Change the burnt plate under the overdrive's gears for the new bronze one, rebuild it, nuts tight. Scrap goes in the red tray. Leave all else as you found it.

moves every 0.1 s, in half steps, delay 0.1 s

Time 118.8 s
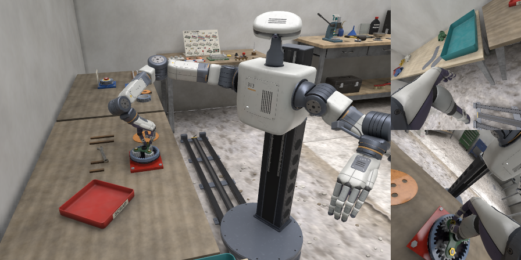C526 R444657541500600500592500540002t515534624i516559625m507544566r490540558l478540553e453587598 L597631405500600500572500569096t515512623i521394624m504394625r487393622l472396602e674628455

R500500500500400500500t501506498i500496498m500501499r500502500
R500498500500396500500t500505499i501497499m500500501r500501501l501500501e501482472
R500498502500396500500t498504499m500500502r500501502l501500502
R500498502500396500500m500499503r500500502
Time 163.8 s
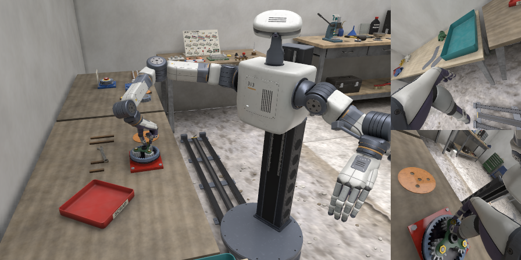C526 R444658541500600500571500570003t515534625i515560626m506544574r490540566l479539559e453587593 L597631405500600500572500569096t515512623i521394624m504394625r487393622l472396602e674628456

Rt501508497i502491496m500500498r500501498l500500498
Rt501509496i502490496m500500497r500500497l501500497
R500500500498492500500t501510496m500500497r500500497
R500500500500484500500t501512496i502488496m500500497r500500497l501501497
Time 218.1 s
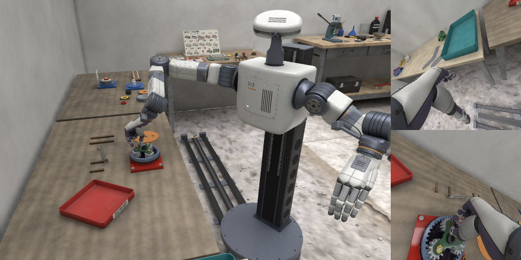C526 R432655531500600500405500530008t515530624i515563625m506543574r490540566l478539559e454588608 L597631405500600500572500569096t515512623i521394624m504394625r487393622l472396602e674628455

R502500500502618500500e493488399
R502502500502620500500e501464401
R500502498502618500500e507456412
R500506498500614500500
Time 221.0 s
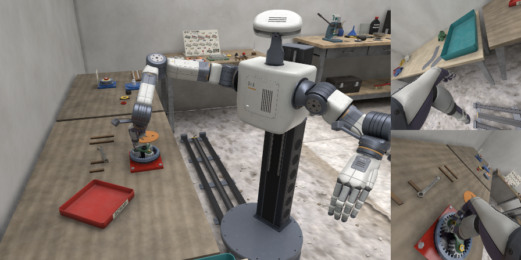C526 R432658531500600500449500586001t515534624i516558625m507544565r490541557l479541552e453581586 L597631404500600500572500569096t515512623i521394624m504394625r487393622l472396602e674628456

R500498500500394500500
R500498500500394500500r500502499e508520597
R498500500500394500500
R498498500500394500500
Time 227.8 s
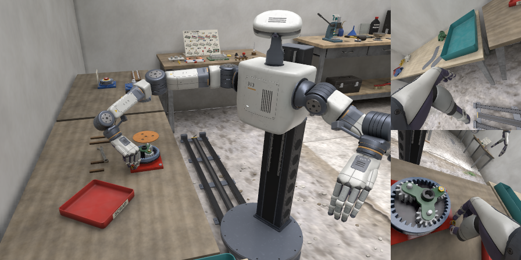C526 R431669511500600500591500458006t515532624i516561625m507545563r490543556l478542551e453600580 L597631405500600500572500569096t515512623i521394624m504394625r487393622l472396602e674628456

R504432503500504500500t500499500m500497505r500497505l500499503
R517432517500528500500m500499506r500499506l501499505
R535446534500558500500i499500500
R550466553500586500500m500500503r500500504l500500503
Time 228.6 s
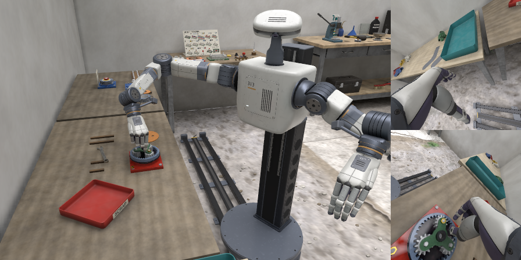C526 R444654524499600501536501407007t515531624i515563625m507543572r490540566l478540559e457588617 L597631405500600500572500569096t515512623i521394624m504394625r487393622l472396602e674628456

R517514509498546498500m500501502l500499501
R504514501500524498500
R500508500500510500500m500501501
hold
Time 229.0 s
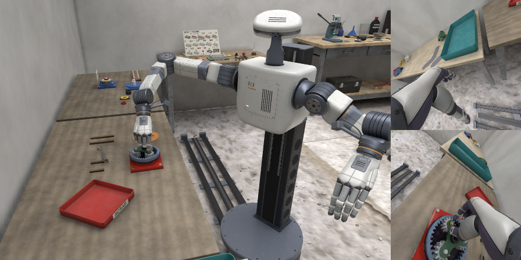C526 R447657526500600500508500400007t515531624i515563625m507543574r490541566l478539560e461589627 L597631404500600500572500569096t515512623i521394624m504394625r487393622l472396602e674628456

hold
hold
Rt500504500i501495500
hold
Ri501495500
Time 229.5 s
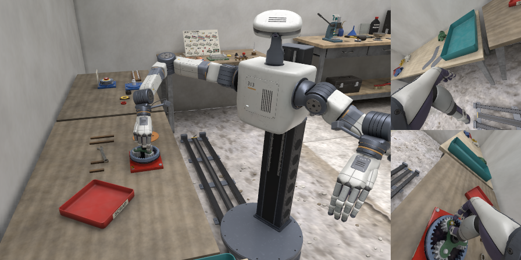C526 R447657527500600500508500400006t515532624i515562625m506544574r490541566l478539560e461589627 L597631405500600500572500569096t515512623i521394624m504394625r487393622l472396602e674628456

R500502500t500503500i500497500
R500506500t500503500
R500510500500496500500t500502500i500497499l501500499
R500510500500478500500t500505498i501493497m500500497r500500498l501501498
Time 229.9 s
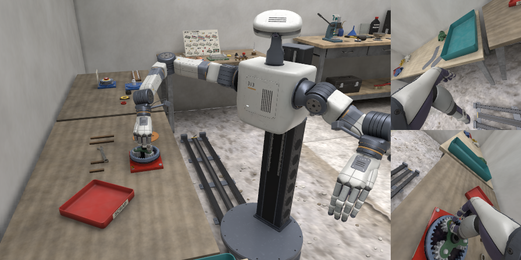C526 R447657526500600500508500400000t515536624i516557626m506544574r490541566l478539560e461589627 L597631405500600500572500569096t515512623i521394624m504394625r487393622l472396602e674628456

R500508500500452500500i501493498r500500497l501500497
R500510500502420498500t500505498m500500497
R500510500502398498500t500504499i500496499m500500497r500500497l500500497
R502510500500384498500t500504499i501495498m500500497r500500497
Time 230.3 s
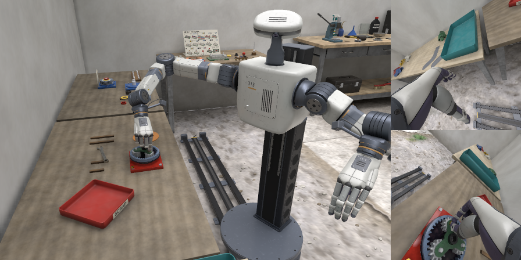C526 R447657526499600500536500407000t516540622i517552624m506544571r490540563l479539557e459590623 L597631405500600500572500569096t515512623i521394624m504394625r487393622l472396602e674628456

R502510502500378498500t500505499i501495498m500500497l500501498
R502510502500376500500m500500497r500500497l501501498
R502510502502376500500m500500497l501501498
R500510502502376500500e488500390
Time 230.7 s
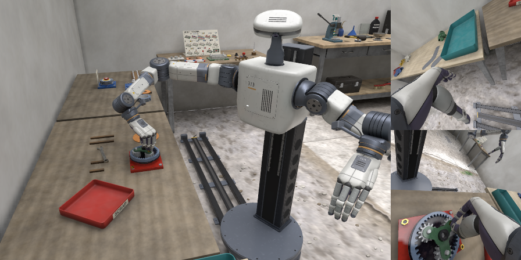C526 R448657526499600499592500460000t515540623i517552624m506544568r490540560l479540554e454591605 L597631405500600500572500569096t515512623i521394624m504394625r487393622l472396602e674628456

R500510502502376498500m500500497r500501498l500500498e496492396
R500510502502376498500
R500510502502376500500
R498510502502376500500m500501498r499501498l500501499e507480438
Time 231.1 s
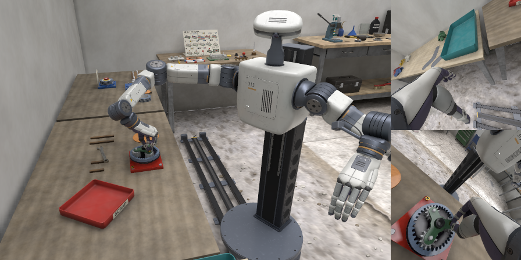C526 R448657526500600499591501541000t516540623i517552624m506544564r491541558l479540552e452590586 L597631405500600500572500569096t515512623i521394624m504394625r487393622l472396602e674628455

R498510500502376500500e509462447
R498510500502378500500e510454463
R498510500502378500500e507466483
R496510499502376498500e504474503
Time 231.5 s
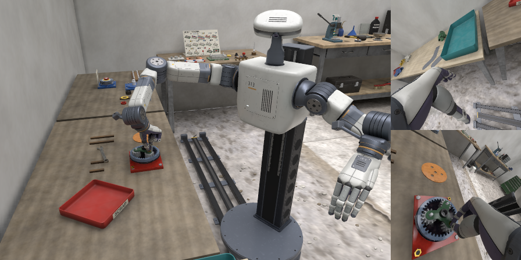C526 R448657527499600499531501595000t516540623i517552624m506545563r490542556l479541551e454583576 L597631405500600500572500569096t515512623i521394624m504394625r487393622l472396602e674628456

R496510499502376498500e501478518
R496510499500376498500e500476535
R498510500500376500500e496490556
R498510500500376500500e498492569
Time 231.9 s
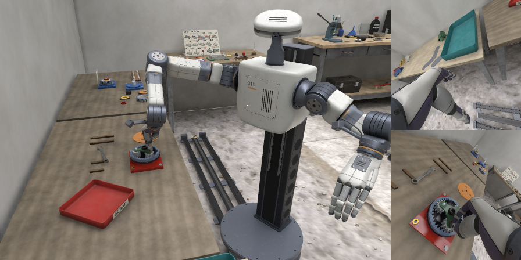C526 R447657527500600500451500587000t515541623i517553624m506545563r490542556l479541551e454578579 L597631405500600500572500569096t515512623i521394624m504394625r487393622l472396602e674628456

R498510498500376500500e499500587
R498510498500378498500e502512604
R500510498500376498500e507538625
R500510498500376498500e516546633
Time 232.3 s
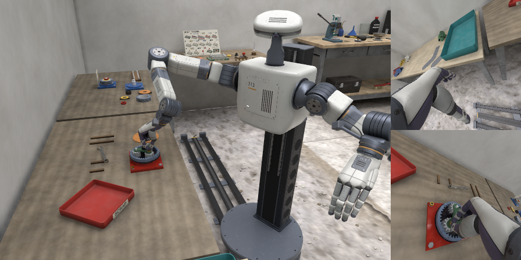C526 R447657527500600500403500523000t514540623i517552624m506545563r490542556l479541551e454577596 L597631405500600500572500569096t515512623i521394624m504394625r487393622l472396602e674628455

R500510498500378500500e525552626
R502510498500384500500
R502510500500394500500
R502510500500406500500
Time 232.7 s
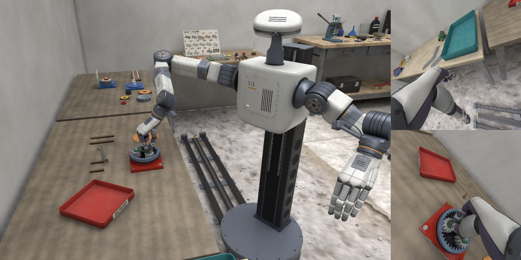C526 R447657526500600501417500445000t514540623i517552624m506545563r490542556l479541551e458585620 L597630405500600500572500569096t515512623i521394624m504394625r487393622l472396602e674628456

R502510500500420500500e518520540
R502510502498442500500
R502510502498468498500
hold
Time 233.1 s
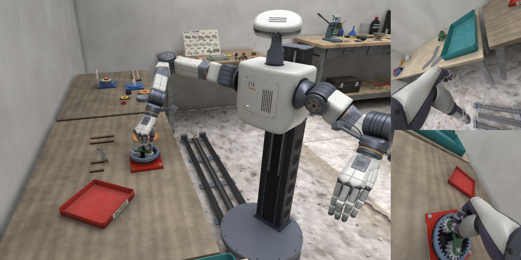C526 R447657526499600500457500410000t514540623i517552624m506545563r490542556l479541551e462589629 L597631405500600500572500569096t515512623i521394624m504394625r487393622l472396602e674628456

hold
hold
R502506502t501503499i501496499m500500501r500501500
R502502502500504500500t501499500i500501500m500500502r500500503l500500502
R502500502502522500500t501493501i499507501m500499507r500499504l500499503
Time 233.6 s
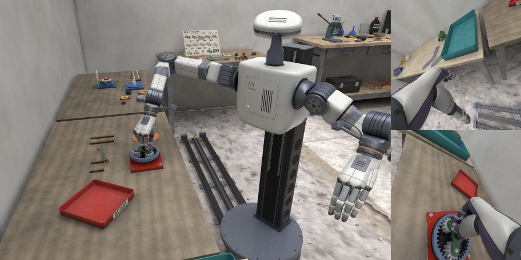C526 R447657526500600500462500408000t515540623i517552624m506545563r490542556l479541551e462589629 L597631405500600500572500569096t515512623i521394624m504394625r487393622l472396602e674628456

R502498502502546500500t500491501i498510501m500499510r500498508l501498507
R500494500500574500500t500491501i498511501r500499504l500499504
R500492498500596500500t500496501m500500505
R501494496500608500500i500502500r500500502l500500502
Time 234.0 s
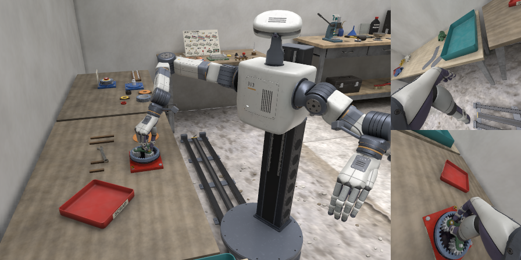C526 R447656527500600500432500427007t515531624i515562625m506544573r490540563l478540557e461589627 L597631405500600500572500569096t515512623i521394624m504394625r487393622l472396602e674628455

R500496498500616500500
R500500498500622502500
R500500500502622502500r500500502l501500501e473490376
R500500498502624500500r500500501
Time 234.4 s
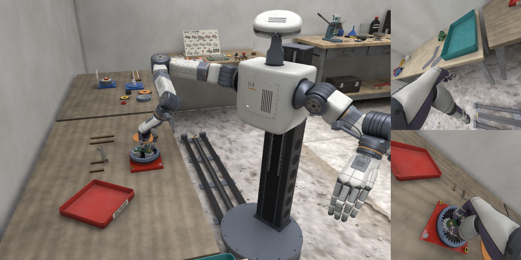C526 R447655527500600499400500497008t515531625i516563625m506544574r490540565l478539559e455587610 L597631405500600500572500569096t515512623i521394624m504394625r487393622l472396602e674628455

R502500498502622498500e491488387
R502500498502622498500e502462395
R502498500502622500500e510448404
R500498500502624500500e511466425
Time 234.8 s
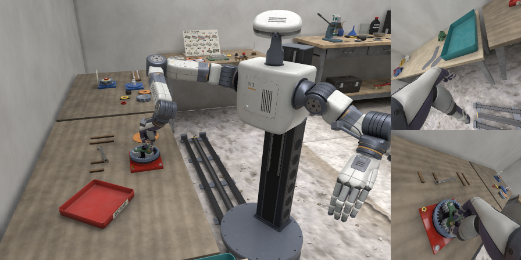C526 R447655527500600499430500572008t515531625i516563625m506544574r490540566l479539559e453584588 L597631405500600500572500569096t515512623i521394624m504394625r487393622l472396602e674628455

R500498498500622500500
R500500500500620498500e504502462
R500500500500620498500
R498498498500622500500e500504498
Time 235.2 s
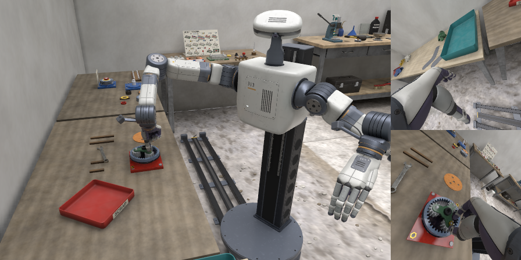C526 R447655527500600500507500600008t515531625i516563625m506544574r490540566l479539559e454581576 L597631405500600500572500569096t515512623i521394624m504394625r487393622l472396602e674628456

R500500500500622500500
R498500502500622500500
R500500502498620500500
R500500502498620500500
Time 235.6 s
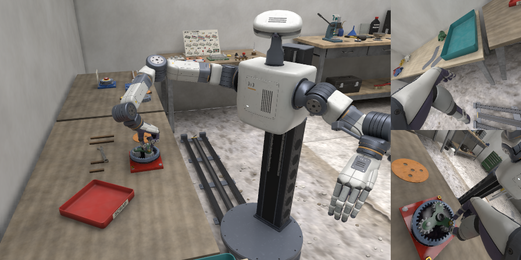C526 R447655526500600501579500562008t515531625i516563625m506544574r490540566l479539559e454583578 L597631404500600500572500569096t515512623i521394624m504394625r487393622l472396602e674628456

R500500500500620500500
R500500500500620500500
R500500502500620500500
R500498502498622502500
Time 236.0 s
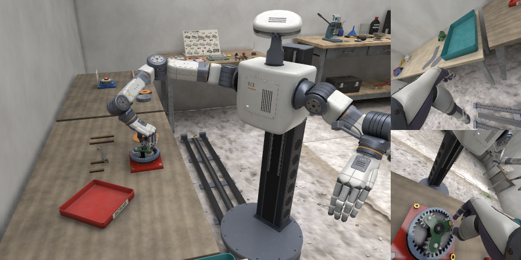C526 R447655526500600501599500485008t515531625i516563625m506544574r490540566l479539559e453585594 L597631404500600500572500569096t515512623i521394624m504394625r487393622l472396602e674628456

R502498502498622502500
R502500502498614502500
R502504500498608502500e530490586
R502506500500598502500
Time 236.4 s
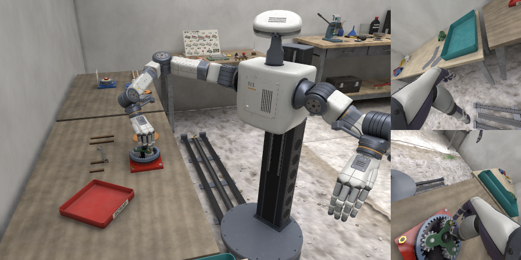C526 R447655527500600501557501418008t515531625i516563625m506544574r490540566l479539559e457586615 L597631405500600500572500569096t515512623i521394624m504394625r487393622l472396602e674628456

R502506498498582500500e521504552
R502506498498560500500
R502504500498532500500e507516517
hold
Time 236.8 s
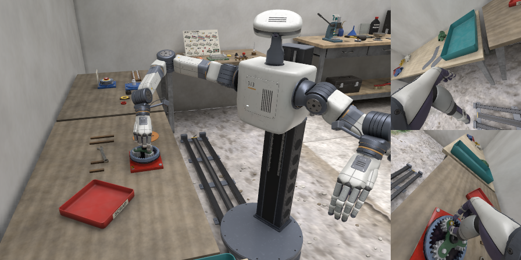C526 R447656526500600500510500400008t515531625i516563625m506544574r490540566l479539559e461586626 L597631405500600500572500569096t515512623i521394624m504394625r487393622l472396602e674628456

hold
hold
Rt500506500i500496501
hold
Rt500506500i501495500
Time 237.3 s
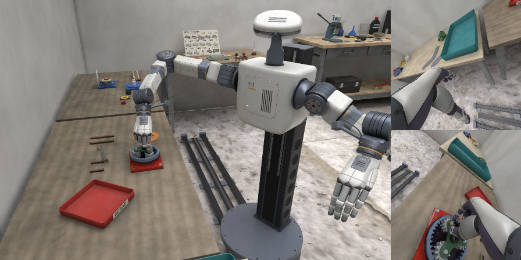C526 R447656526500600500508500400006t515532625i515563626m506544574r490540566l479539559e461587627 L597631405500600500572500569096t515512623i521394624m504394625r487393622l472396602e674628456

Rt500503499i501495499
Rt500507497i501491497m500500498r500500498l500500499
R500502500t500501499i500498499m500499500r500499500l500499500
R500506500t500504499i500496499m500500499r500500499l500500499
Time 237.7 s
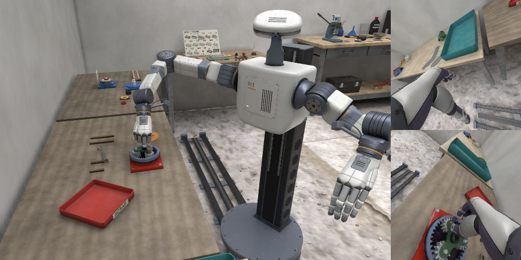C526 R447656526500600500508500400000t515539624i516555625m506544574r490540566l479539559e461586627 L597631405500600500572500569096t515512623i521394624m504394625r487393622l472396602e674628456

R500508500t500507498i501494498m500500497r500500497l500500497
R500510500502492500500m500500497l501500497
R500510500502470500500m500500497r500500497l501501497
R500510500502442500500m500500497r500500497l501501498
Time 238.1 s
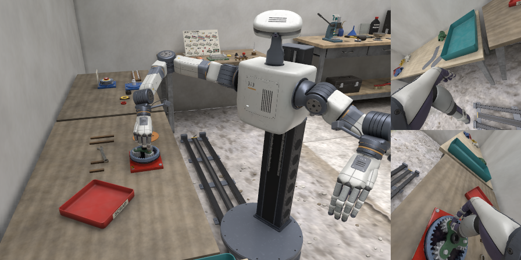C526 R447657526500600500509500400000t515541623i517553624m507544571r490540563l479539556e461587626 L597631405500600500572500569096t515512623i521394624m504394625r487393622l472396602e674628456

R500510500500414498500t501505498m500500497l500500498e476522449
R500510500500392498500i501496498m500500497r500500497l500500498
R500510500500382498500m500500497l500500498
R502510500500378500500t500506498i501495498m500500497r500501497l500501498
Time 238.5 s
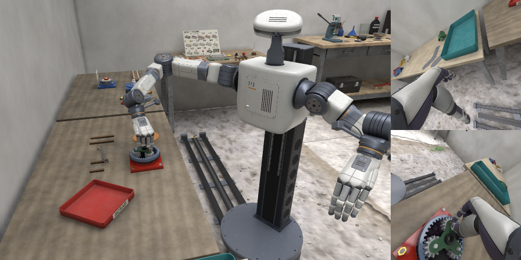C526 R447657526499600500558500418000t516541623i517553624m507544568r490540560l479540554e457589618 L597631405500600500572500569096t515512623i521394624m504394625r487393622l472396602e674628456

R502510500502376500500m500500497
R502510502502376498500l500501499e483496384
R500510502502376498500m500501498r500501499l500501499e491490387
R500510502502376500500e498488402
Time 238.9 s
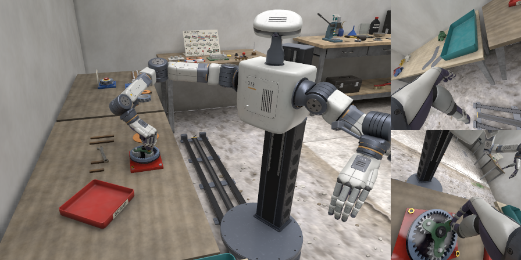C526 R448657526499600499599501486000t516541623i517552624m507544564r490541557l478541552e453590598 L597631405500600500572500569096t515512623i521394624m504394625r487393622l472396602e674628456

R500510502502376500500r499502499e502492415
R498510502502378500500e504492428
R498510502502376498500e506490442
R498510500502376500500e507478457
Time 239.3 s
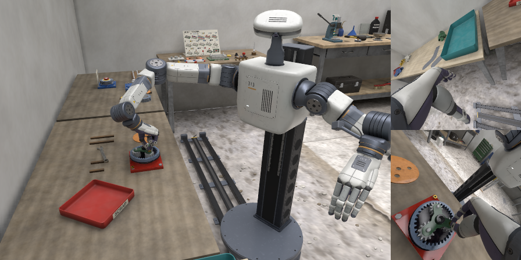C526 R448657527500600499577501564000t516541623i517553624m507545563r490543556l478542551e453587581 L597631405500600500572500569096t515512623i521394624m504394625r487393622l472396602e674628456

R498510500502376500500e507474473
R498510500502376500500e505472493
R496510501502378498500e502476511
R496510499500376498500e502474525
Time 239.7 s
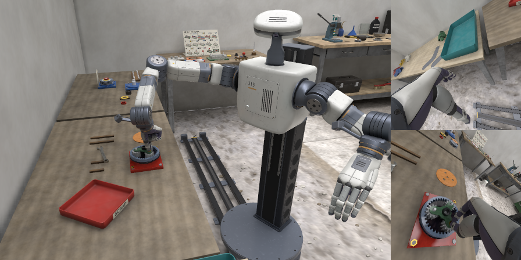C526 R448657527499600500504500600000t516541623i517553624m507545563r490543556l478542551e454582576 L597631405500600500572500569096t515512623i521394624m504394625r487393622l472396602e674628456

R496510499500376500500
R496510499500376500500
R496510499500376500500
R498510498500378498500
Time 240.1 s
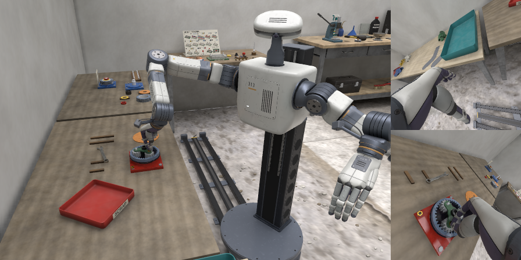C526 R447657527500600500429500570000t515541623i517553624m507545563r490543556l478542551e454577584 L598631405500600500572500569096t515512623i521394624m504394625r487393622l472396602e674628455

R498510498500378498500e504518608
R500510498500376500500e509544627
R500510498500376500500e518550633
R500510500500378500500
